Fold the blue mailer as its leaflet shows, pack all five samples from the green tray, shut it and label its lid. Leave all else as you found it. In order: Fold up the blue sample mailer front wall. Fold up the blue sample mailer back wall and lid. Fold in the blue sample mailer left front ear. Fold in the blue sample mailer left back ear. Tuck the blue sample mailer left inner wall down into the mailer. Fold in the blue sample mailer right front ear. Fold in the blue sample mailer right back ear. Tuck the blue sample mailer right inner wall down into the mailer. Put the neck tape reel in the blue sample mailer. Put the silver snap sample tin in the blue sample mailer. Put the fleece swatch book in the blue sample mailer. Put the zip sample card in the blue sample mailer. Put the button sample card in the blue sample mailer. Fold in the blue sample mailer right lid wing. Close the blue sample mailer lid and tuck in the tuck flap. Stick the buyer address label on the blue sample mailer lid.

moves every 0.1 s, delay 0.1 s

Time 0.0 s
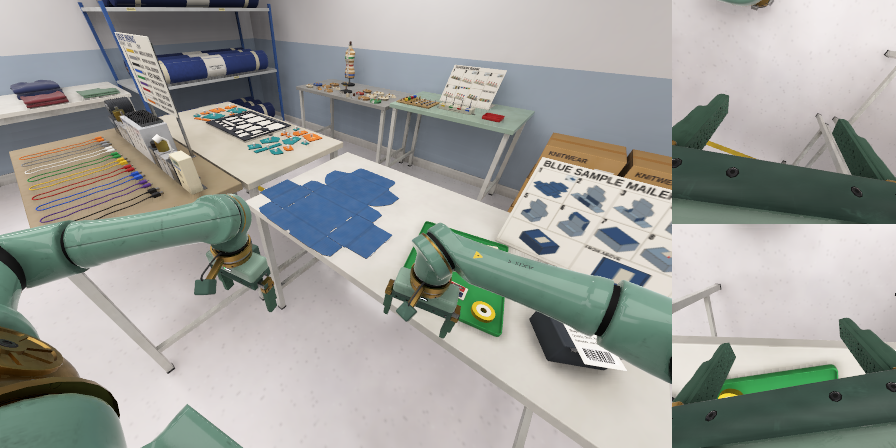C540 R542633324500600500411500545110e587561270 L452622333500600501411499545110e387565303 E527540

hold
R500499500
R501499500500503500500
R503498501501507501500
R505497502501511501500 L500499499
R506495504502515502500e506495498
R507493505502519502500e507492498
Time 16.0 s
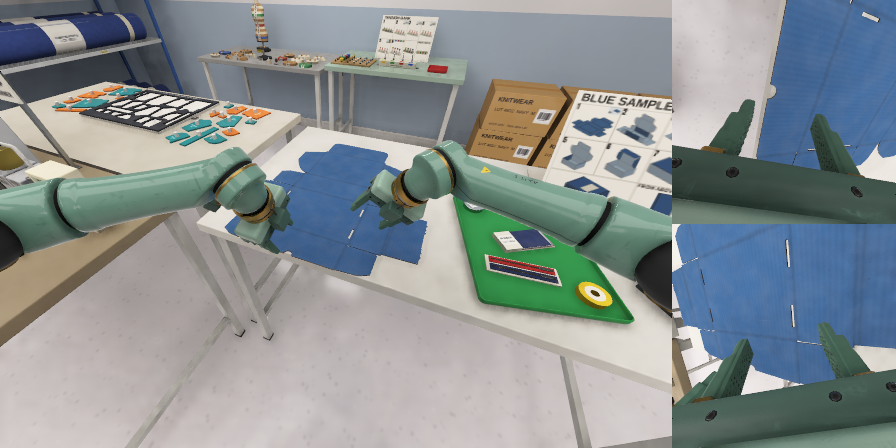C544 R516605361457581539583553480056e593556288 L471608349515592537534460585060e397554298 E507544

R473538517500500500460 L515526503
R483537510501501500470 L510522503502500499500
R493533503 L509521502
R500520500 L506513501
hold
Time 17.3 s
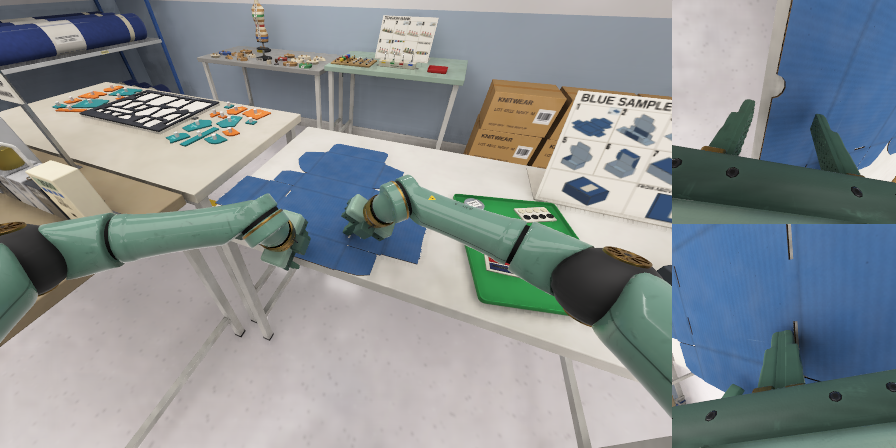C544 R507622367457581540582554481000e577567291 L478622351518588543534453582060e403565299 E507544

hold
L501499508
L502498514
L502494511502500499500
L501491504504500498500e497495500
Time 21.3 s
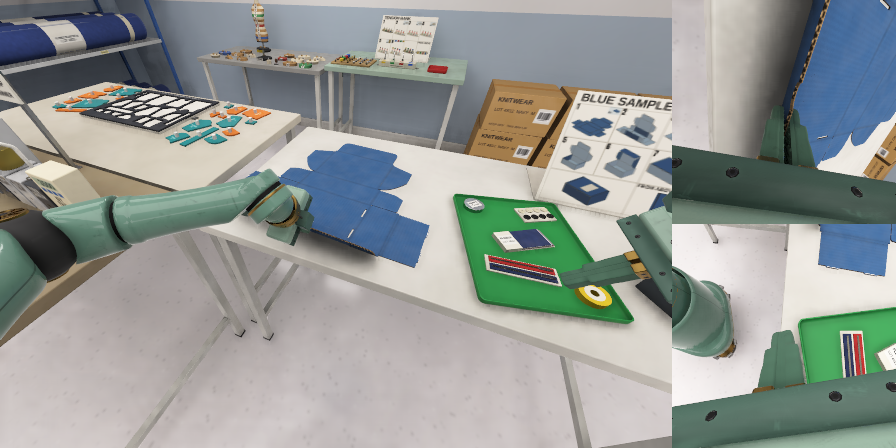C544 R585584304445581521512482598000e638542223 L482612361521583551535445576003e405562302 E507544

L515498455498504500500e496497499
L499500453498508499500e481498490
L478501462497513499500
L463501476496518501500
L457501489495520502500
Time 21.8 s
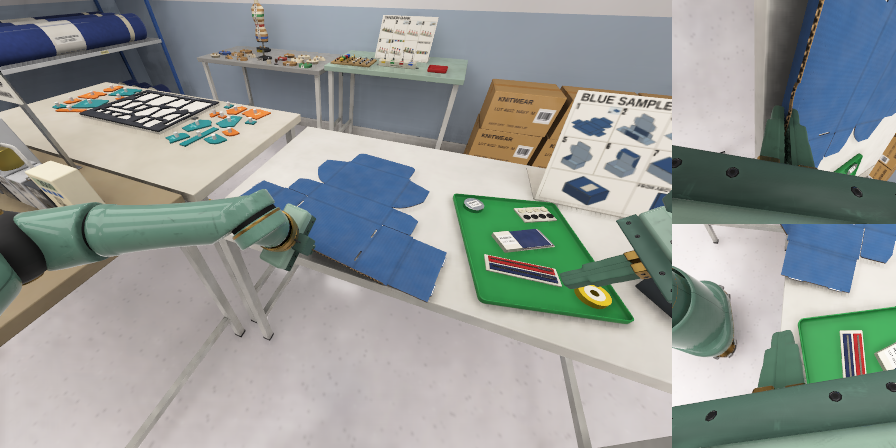C544 R585584304445581521512483598000e638542223 L483611342528584547545446571003e398560298 E507544

L456500501493521505500
L456499509492521508500
L458498514492523511500
R498500501 L460498517492524514500
R484504510499498501500 L462498521493527518500
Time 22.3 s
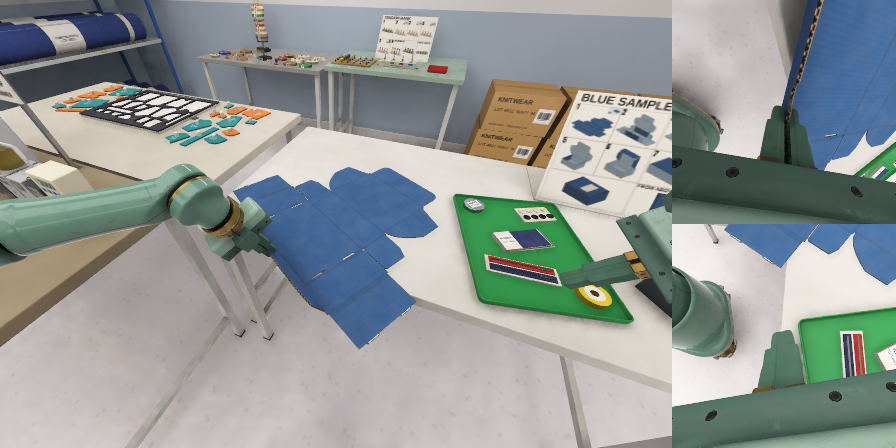C544 R585584304445581521512483598000e638543223 L461610343535591524574458552003e384553288 E507544

R469508520499496502500 L465497524493529520500
R461511526499496503500e493505542 L469498526495530522500
R459510527499496503500e490505544 L474498527498530523500
R460509526499496503500e487506544 L480499526500531523500
R460510525499496503500e485507542 L485499526503531521500
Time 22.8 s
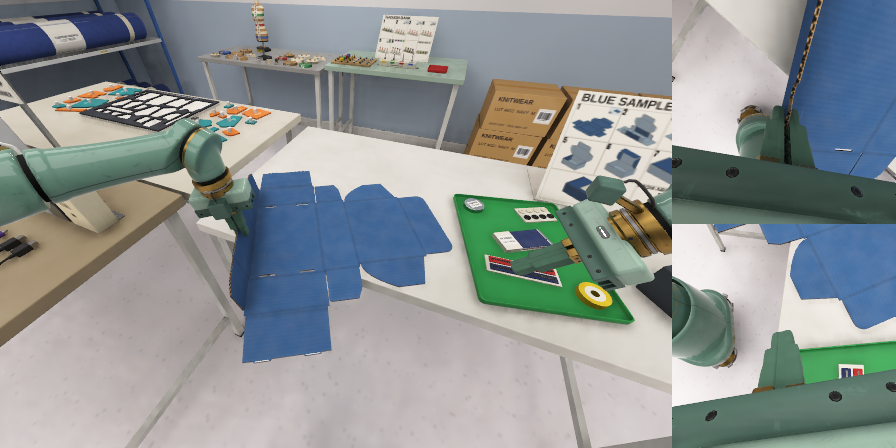C544 R570588314441579516507485599000e635545240 L445609354510599500599490508003e395544298 E507544

R459511526499496503500 L490500527504531514500
R460510526499496503500 L494500525503531507500
R459510526499496503500 L500500524502531503500
R459510526500496503500 L506500522502531501500
R460510526500496503500 L515500520501531501500
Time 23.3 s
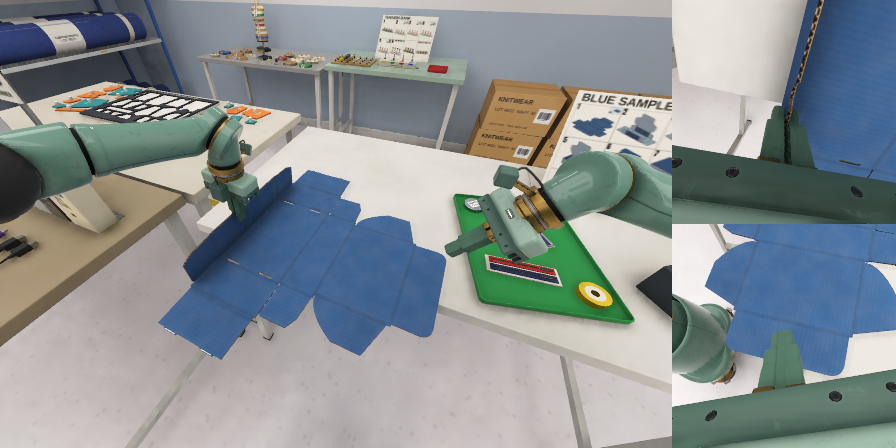C544 R549594327436576509499488599000e625549262 L440609367492600504588509453003e408540305 E507544

R459510526499496503500 L523500517501532501500
R459510526499496503500 L531500513501531501500
R459510527499497503500 L539500510501531500500
R461509526500497503500 L546499505501530500500
R460509526500496503500 L551499501501529500500
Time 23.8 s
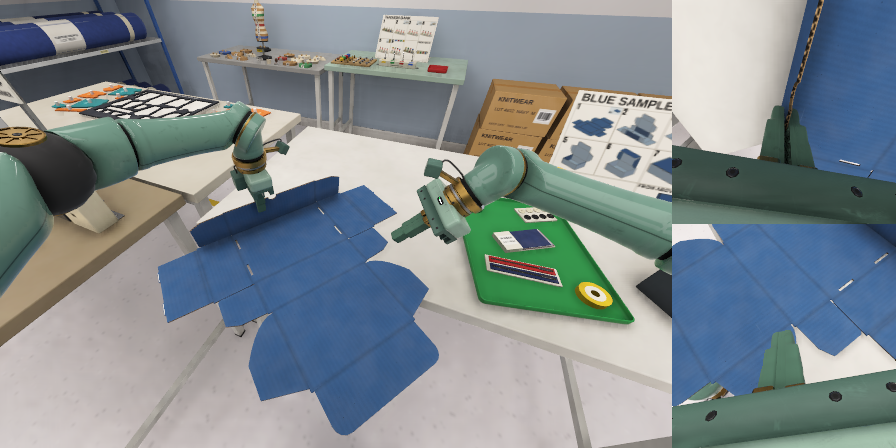C544 R528600341431573502492490599000e606555280 L454609375495600508549509413003e421541310 E507544

R460510526499496503500 L544501498501523500500
R461509525499497503500 L533503496501517500500
R476505516500498502500 L517503498501508500500
R490502506
hold
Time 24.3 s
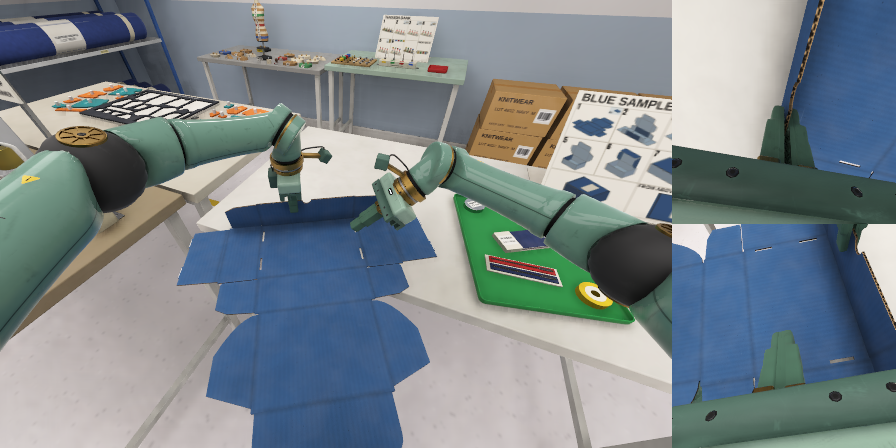C544 R509604352428569495486492599000e583558292 L473610375498600510513510401002e433541312 E507544

hold
R501499501
hold
B501502498
B503507492
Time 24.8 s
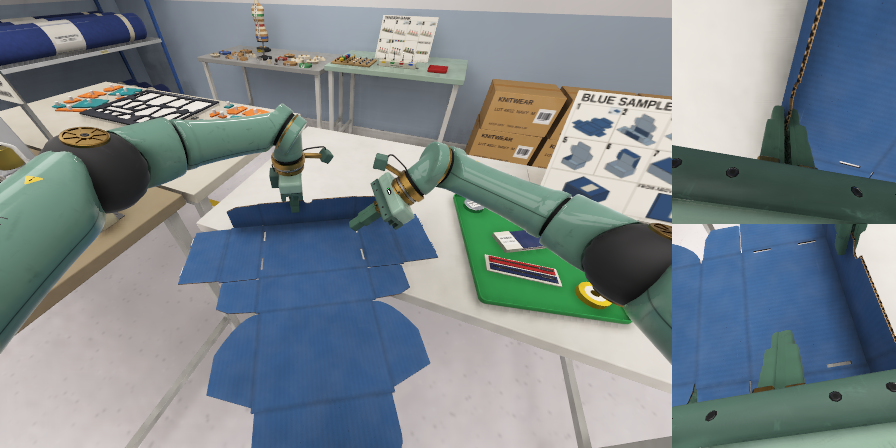C544 R509605353428569496486492599000e582558292 L473610375498599510513510401002e433542312 E507544

L499501500 B507515483
B511522474
B515528467
L499501501501500500500 B517533462
B518536459
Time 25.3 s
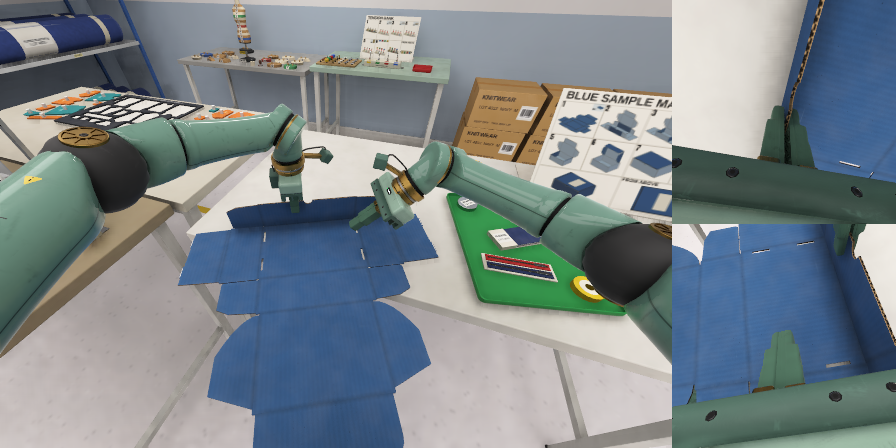C544 R509604353428569496486491599000e582558292 L473610375499600510514510401003e433542312 E507544

L499501501 B519538457
B519537458
B518534461
B515529467
B511523474
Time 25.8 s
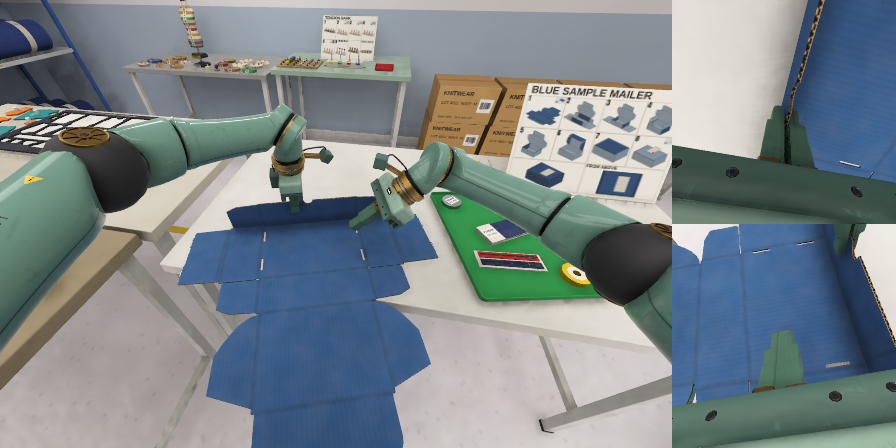C544 R509605353428569496486491599000e583558292 L473610375498600510513510401003e433542312 E507544

B508516482
B504508491
hold
hold
hold
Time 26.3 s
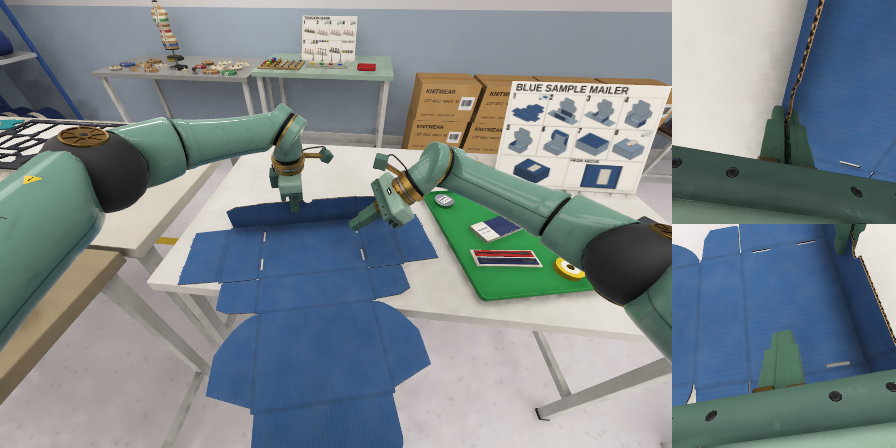C544 R509605353428569496486492599000e582558292 L473610375499600510513510401003e433542312 E507544

hold
R501524500 L500500500500500500500
R502546500500501500500
R501550499
R501534500 L500500500501500500540
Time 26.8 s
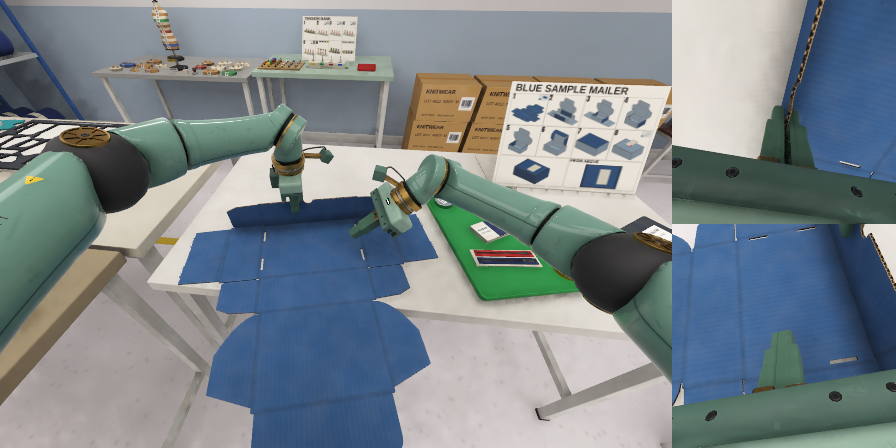C544 R509617353428569496486492599000e579565291 L473610375499600509513510401002e433542312 E507544

R501519500 L499500500501500500540
L499499499500500500540
L500500500500500500540
L500500501500500500540
L500499500500500500516
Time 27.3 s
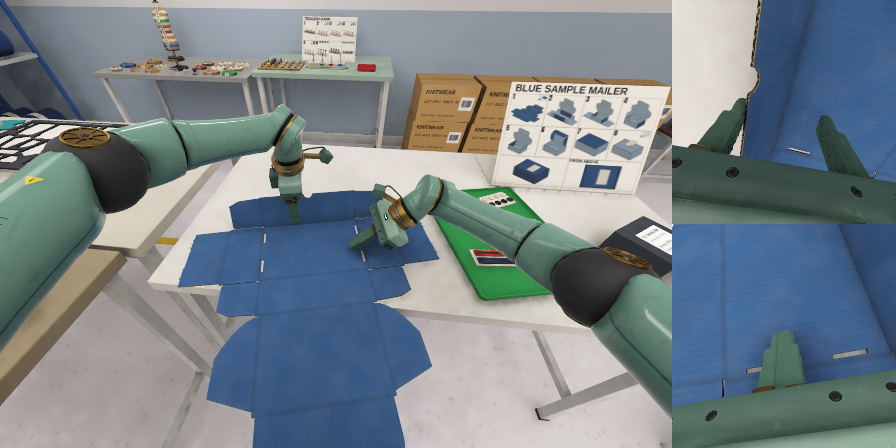C544 R509622354427568496487491599000e577567291 L473610375499600510513510401084e433542312 E507544

L500498501
L500494504
L499487506500500499460
L495473500500500493460
R503504498 L489465489499500485460
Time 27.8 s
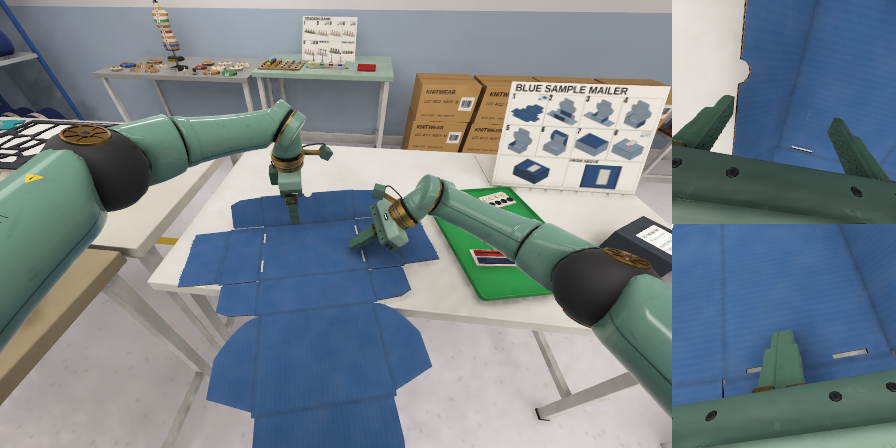C544 R509622354427568496487491599000e577567291 L473607376499600510513510401089e434541312 E507544

R512489492501500499500 L481482472498501472460
R524473484502500500500 L476504458498503460460
R534469471504500503500 L474523460499503453480
R541478458504499505500 L473533473501502452500
R546487451504498507500 L477540491502500460500
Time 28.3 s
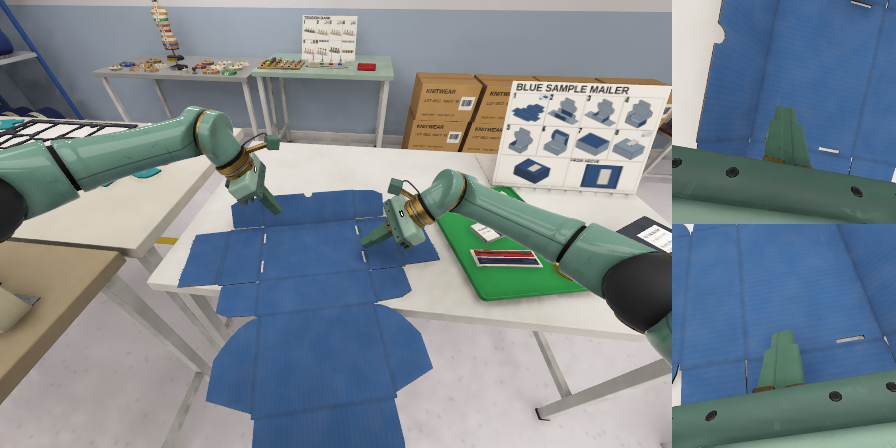C544 R520613345425567500487487598000e601565281 L462605361557582508512501401000e391555294 E507544

R545489452505498508500 L484538505503499471500
R545490451505498507500 L491532509502499482500
R545490449504499507500 L496526508501499489500
R539497448501503509500 L499515504501500495500
R532509446497508512500
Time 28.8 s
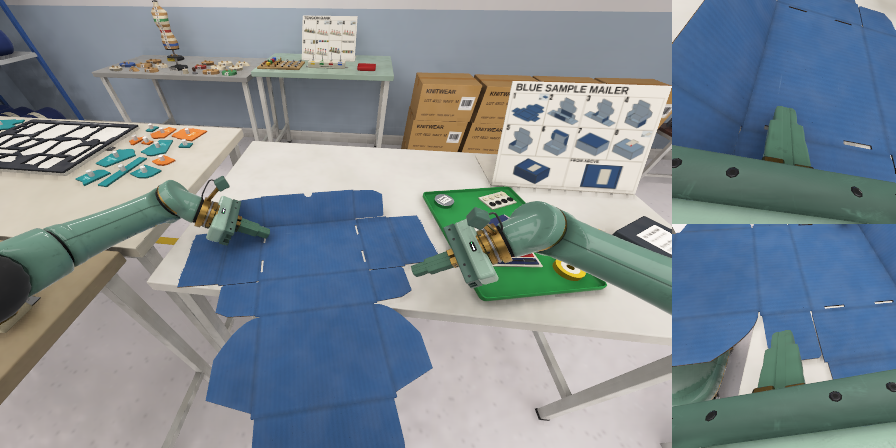C544 R541608323419558504488477597000e622565259 L456620363583554511513500401000e393570290 E507544

R520524447492514515500
R510535449488518517500
R501543454487520517500
R493545463488518515500e498517470
R475540479492511510500
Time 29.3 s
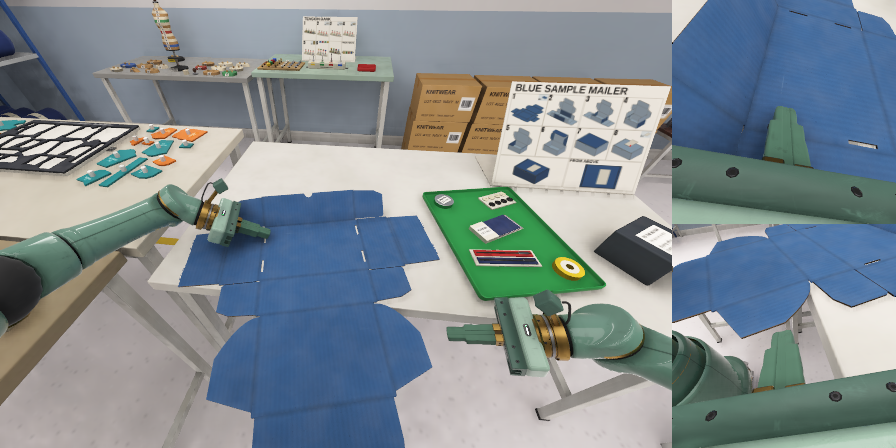C544 R549624295409535523522494597000e632570228 L456620364585552511513501401000e394571291 E507544

R455530497
R441517507499501500500
R439507508
R459500505
hold
